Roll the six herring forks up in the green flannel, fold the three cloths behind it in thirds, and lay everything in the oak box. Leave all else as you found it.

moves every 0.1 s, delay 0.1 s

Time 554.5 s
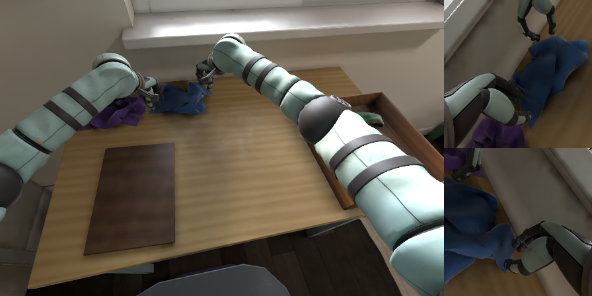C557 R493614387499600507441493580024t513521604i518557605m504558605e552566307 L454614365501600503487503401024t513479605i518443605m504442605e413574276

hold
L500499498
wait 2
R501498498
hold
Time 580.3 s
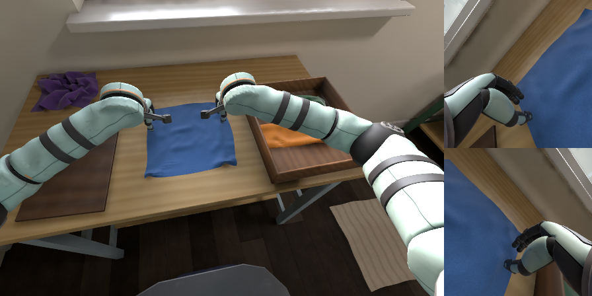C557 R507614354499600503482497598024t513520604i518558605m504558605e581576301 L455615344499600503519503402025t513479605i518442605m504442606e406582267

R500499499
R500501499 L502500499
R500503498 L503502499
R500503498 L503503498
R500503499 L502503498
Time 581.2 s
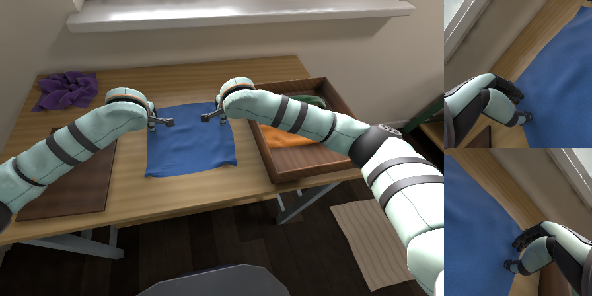C557 R507617354499600503482497598024t513520604i518558605m504558605e581577300 L456617344499600503519504402025t513479605i518442605m504442606e407583267

R500501499 L500501499
R500501499 L500501499e500497501
R500502499 L500502499
R500499499 L500499499
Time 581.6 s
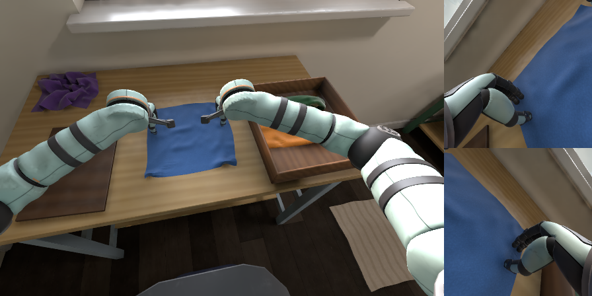C557 R507618354499600503482496598024t513521604i518558605m504558605e581578300 L456618344499600504519504402025t513479605i518442605m504442606e407583268

Lt500501500
Rt500499501
Rt500499501
Lt500501500
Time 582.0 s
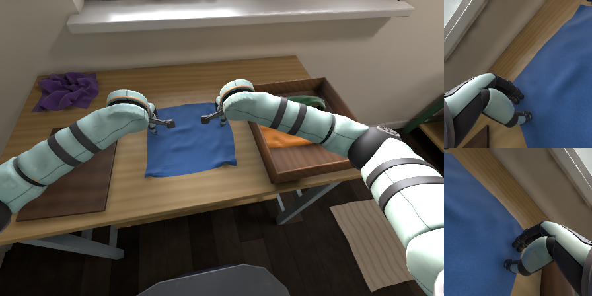C557 R507618354499600503482497598024t513521604i518558605m504558605e581578300 L456618344499600503519503402025t513479604i518442605m504442606e406583268

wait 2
L500500499
R500501499
L500501499
Lt500502500
Rt500498500
R500502500
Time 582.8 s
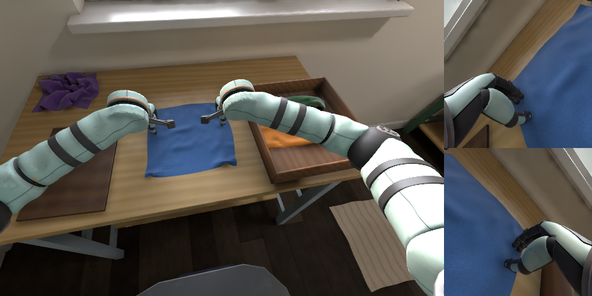C557 R506618354499600503482497598024t513521605i518558605m504558605e581578301 L456619344499600503519503402024t513479604i518442605m504442606e406583268

Lt500502501
L500501499
hold
Lt500503501
Rt500499500 L500502500t500501500m500501499
Rt500505499i500498500m500499500 Lt500496499i500503499m500503499
R500501500t501509498i500495499m500497499 L500501500t501491498i500506499m500504499
Rt501512497i500493498m500496499 Lt501488497i499507498m500504499
R500501500t501510498 L500501500
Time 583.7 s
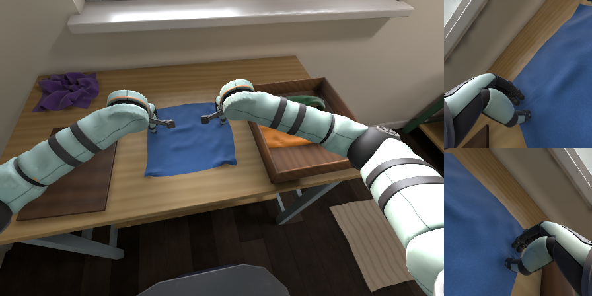C557 R506619354499600503482497598017t513525603i518555605m504557605e581578301 L456619344499600503519503402017t513474603i518445604m504445605e406583268

R500501499 Lm500502500
Rm500498500 L500500499t500499500i500501500
R500501499t500500501i500500501 L500501499t500502501i500499501
Rt500498501i500501501m500500501 Lt499504502i501498502m500499501
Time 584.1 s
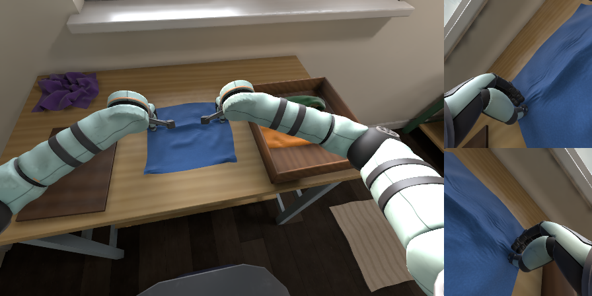C557 R507619354499600504482496598006t514533602i518551603m504554604e581578300 L456619344499600504519504402007t514468602i517449603m504448604e407583268

Rt499496501i500502501 Lt499505502
R500502499t499495502m500500501 L500502499
Ri500502501 Lm500500501
Rt499495502m500501501
R500503499 Lt500504502
Rm500500501
R500503500t499494502m500501501 Lt500505501
Ri500502501 L500503500t500504501
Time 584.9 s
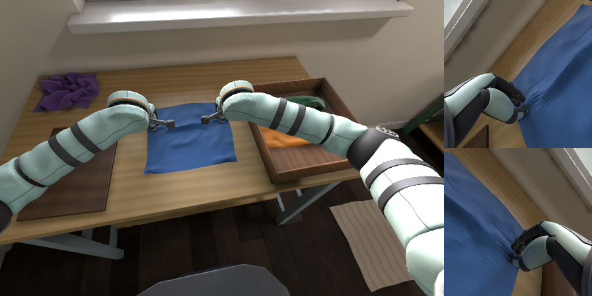C557 R506619355499600504482496598008t513532603i518552604m504553604e580578301 L456619345499600504519504402009t513469603i518448605m504448605e406583268

R500502500t500500501i500499500m499500500 Lt500499500i500502500m500501500
Rt500504499i500496499m500499500 Lt500495499i500505499m500502499
Rt501507498i500494498m500497499 Lt501492498i499506498m500503499
Rt501508497i500494498 L500502500i499506498
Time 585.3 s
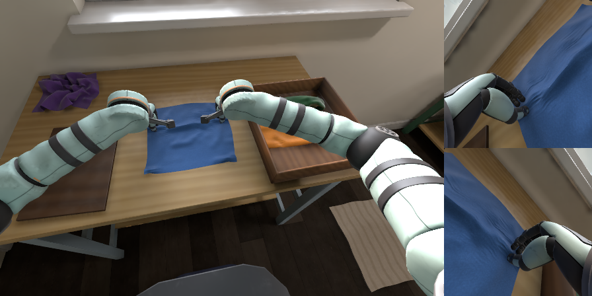C557 R506619355499600503482496598007t513532603i518551605m503553605e580578301 L456619345499600504519504402007t513469603i518449605m504448605e407583268

R500501500 L500502500t500494498
R500501500 L500502500m500501500
R500501500t500503499 Lm500501500
R500502500 L500501500
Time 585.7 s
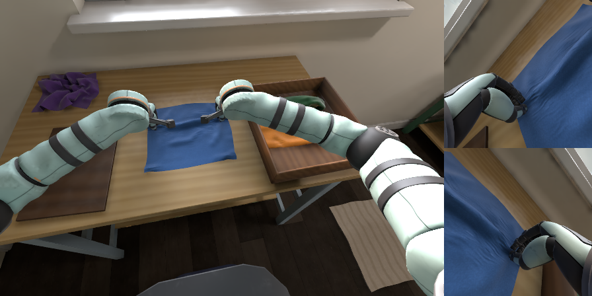C557 R506619355499600504482496598000t514537602i518548603m504550603e580578301 L456619345499600504519504402002t513465602i517451604m504451604e407583268

Rm500499500 L500502500
Lm500501500
Lt501496499i500504499
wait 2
R500501500t500504499 L500501500t501495499i500505499m500501500
R500499500 L500500500
R500496500 L500497499
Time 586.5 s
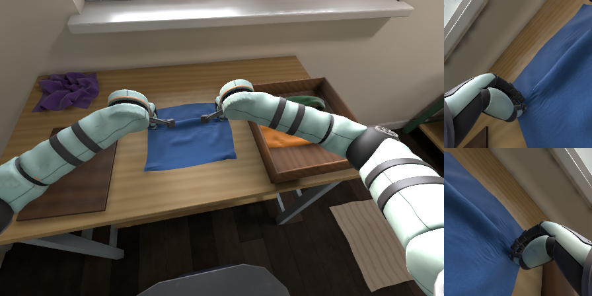C557 R506619355499600504482496598000t514537602i518548603m504549603e580578301 L456619345499600504519504402000t513464602i517452604m504452604e407583268

R500492499i499496499 L500493499t501495498i500505498m500502499
R500487498 L500488499t501495498i500506498
R500484498 L500483498
R501480497m500499500 L501480497
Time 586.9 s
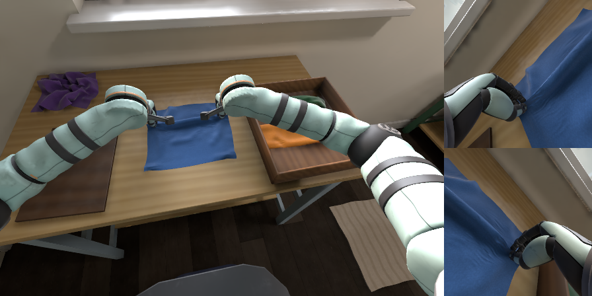C557 R506615355499600503482496598000t513537602i517548604m504549603e581577300 L456616345499600503519503402000t513464602i517452604m504453604e407582268

R501477497 L500477497m500501500
R501474497 L500474497
R500472496t501504498 L501472496
R500471494 L501471495
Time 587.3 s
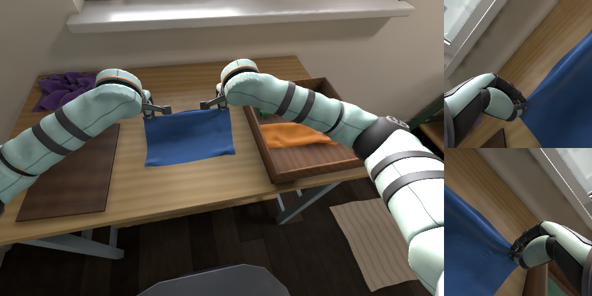C557 R507605354499600504482496598000t513537602i517548604m504548604e581573302 L456606344499600504519504402000t513464602i518452604m504453604e406578270

R501471493 L501470494
R502469493 L501469492
R501468491 L502468491
R501467491t501505499 L502467491
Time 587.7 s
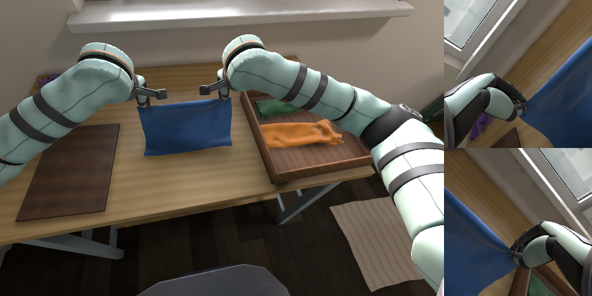C557 R507593351499600504482496598000t513536602i517548604m504548604e582567304 L456593341499600504519504402000t513464602i518452604m504453604e405573272

R502466492 L502466491
R501466492 L501466492
R501466492i500495499m500499500 L501467493499500500500
R501466492499500499500 L501466493
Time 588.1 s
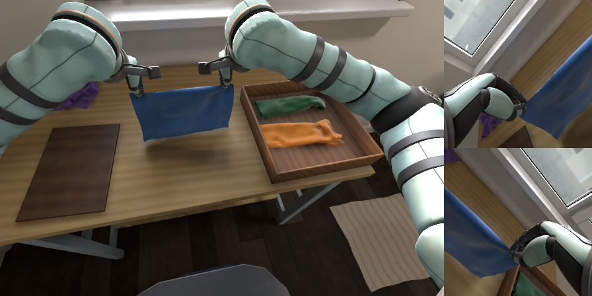C557 R508578348499600504482496598000t513537602i517549604m504548604e582558306 L457578338499600504519504402000t513464602i518452604m504453604e404565274

R501466493498500499500t501505498 L501466493499500500500
R502466493498500500500i500494498m500498500 L501466493498500500500
R501466493498500500500t501506498 L502466494498500499500
R501472495 L501472495498500499500
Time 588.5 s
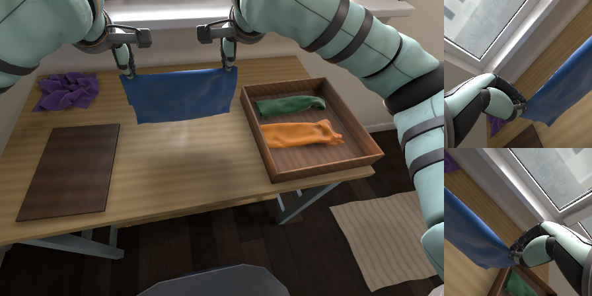C557 R508564345499600501482499598000t513537603i517548604m504547604e582547308 L457564336500600501519501402000t513464602i518452604m504453604e403553277

R501479496499500500500 L500480496
R500489498 L500489497
R500496499t500507497
L500498499
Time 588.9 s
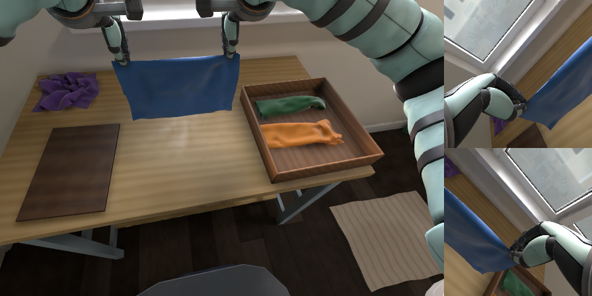C557 R508557344499600500482500598000t513537603i518548605m504547604e581540308 L458557334500600500519500402000t513464602i518452604m504453604e403545278

hold
hold
hold
hold
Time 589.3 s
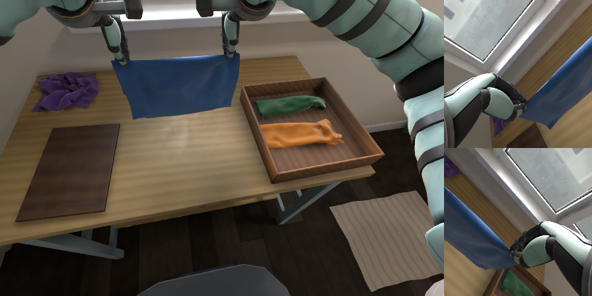C557 R508557344499600500482500598000t513537602i518548605m504547604e582540308 L457557334500600500519500402000t513464602i518452604m504453604e403545278

Rt501506498
hold
hold
hold
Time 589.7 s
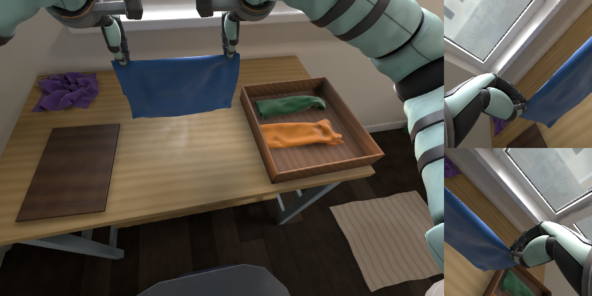C557 R508557344499600500482500598000t513537603i518548605m504547604e582540308 L457557334500600500519500402000t513464602i518452604m504453604e403545278

hold
B500499500
B498493500
L501499499 B496484500
B493474500
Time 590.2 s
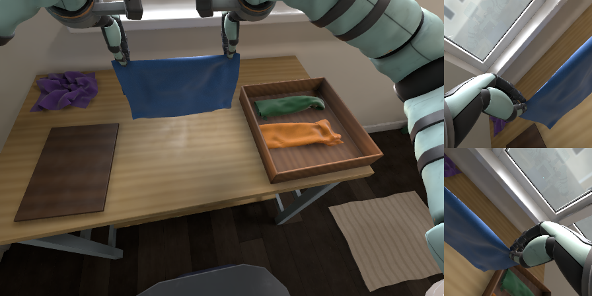C557 R509557344500600500482500598000t513537603i518548605m504547604e582540308 L458557334501600500519500402000t513464602i518452604m504453604e404545278

B490464500
B488456500
R503498498 B487449500
B485444500
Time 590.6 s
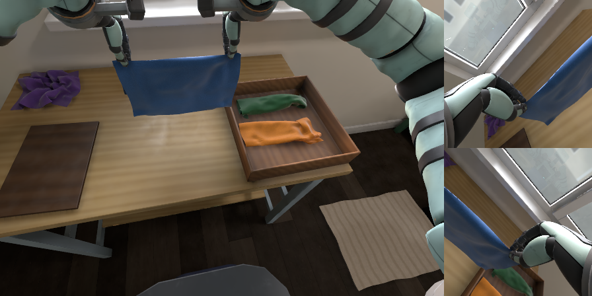C557 R509557344500600500482500598000t513537603i518548605m504547604e580540308 L458557334500600500519500402000t513464602i518452604m504453604e401545278

B484440500
B483437500
B483435500
B483436500
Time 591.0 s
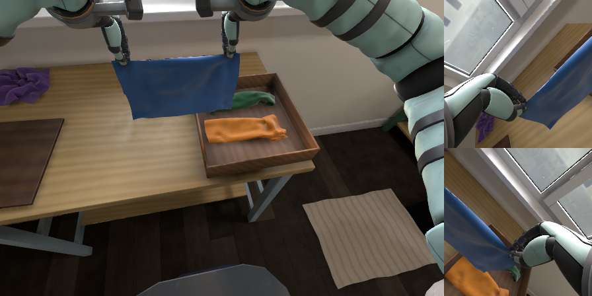C557 R508557344500600500482500598000t513537603i518548605m504547604e578540308 L458557334500600500519500402000t513464602i518452604m504453604e400545278

B484439500
B485443500
B486448500
B488455500
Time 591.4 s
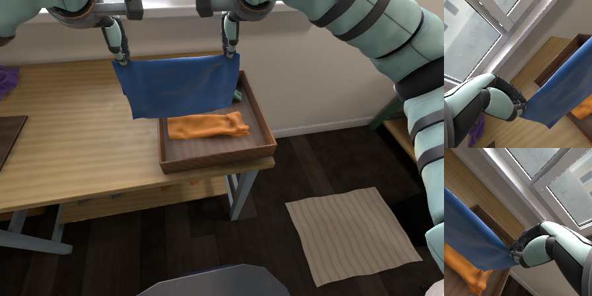C557 R508557344499600500482500598000t513537603i518548605m504547604e578540308 L457557335500600500519500402000t513464602i518452604m504453604e400545278

B490463500
B493472500
B495482500
B498492500
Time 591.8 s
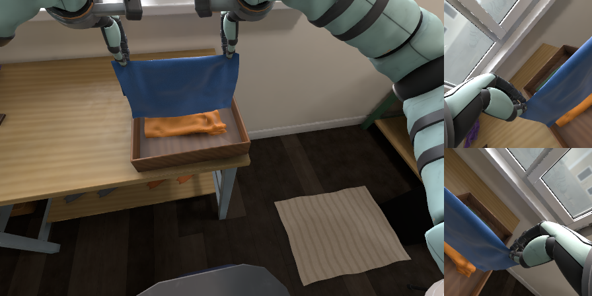C557 R508557344499600500482500598000t513537603i518548605m504547604e579540308 L457557335500600500519500402000t513464602i518452604m504453604e401546278

hold
hold
hold
hold
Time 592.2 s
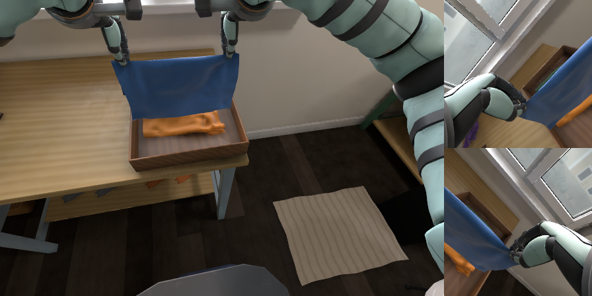C557 R508557344500600500482500598000t513537603i518548605m504547604e582540308 L458557335501600500519500402000t513464602i518452604m504453604e404545277

hold
hold
hold
hold
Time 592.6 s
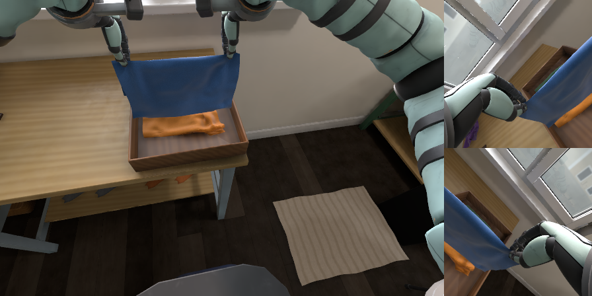C557 R508557344499600500482500598000t513537603i518548605m504547604e581540308 L458557335500600500519500402000t513464602i518452604m504453604e403545278

hold
hold
hold
hold
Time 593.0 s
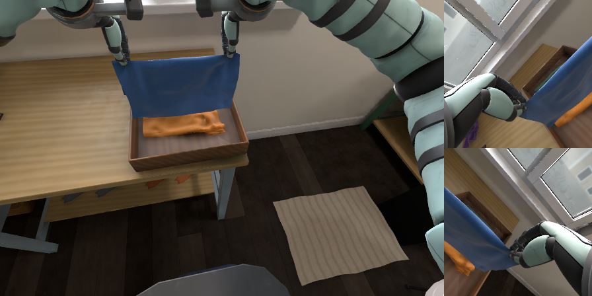C557 R508557344499600500482500598000t513537603i518548605m504547604e582540308 L458557335500600500519500402000t513464602i518452604m504453604e403545278

hold
hold
hold
hold
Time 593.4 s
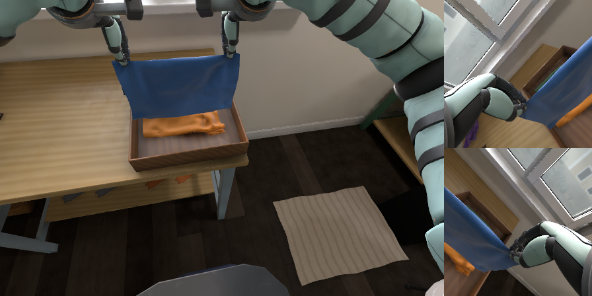C557 R508557344499600500482500598000t513537603i518548605m504547604e582540308 L458557335500600500519500402000t513464602i518452604m504453604e403545278

hold
R500505501 L500505500
R501512502 L501512501
R501519503 L502519502
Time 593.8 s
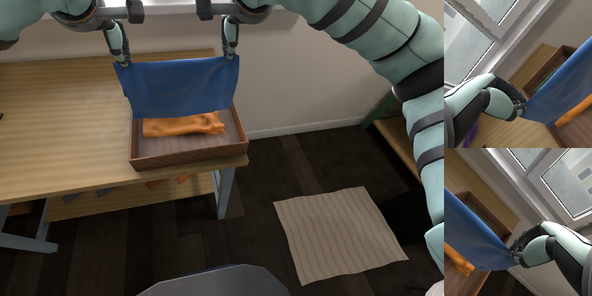C557 R508559345499600500482500598000t513537603i518548605m504547604e582541308 L458559335500600500519500402000t513464602i518452604m504453604e403546278

R501522504 L502522502
R501521502 L501521500
R500518499 L500518499
R500516498 L500515498e502518498
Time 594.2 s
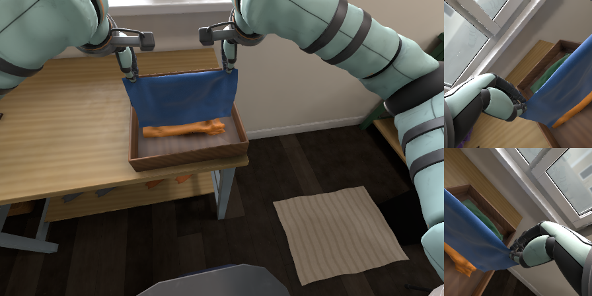C557 R509568346499600500482500598000t513537603i518548605m504547604e583548307 L458569336500600500519500402000t513464602i518452604m504453604e403553277

R500515498 L500514497
R501513496501500500500 L501513496501500501500
R501512494 L501512495
R502511492502500500500 L501511492501500500500
